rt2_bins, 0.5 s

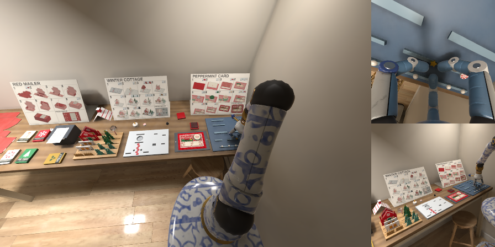R 465 -231 35, 0 0 -100, -11 -99 0, 19, tips 0 -17 133, 15 9 133, -15 9 133. Base. Head -5 49. Camera 18 144 726, 65 -6 -76, -9 -100 0

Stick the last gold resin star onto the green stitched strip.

0 128 129 121 128 128 128 222 128 128 128 128 128 128 128 128 128 128 128 128 128 128
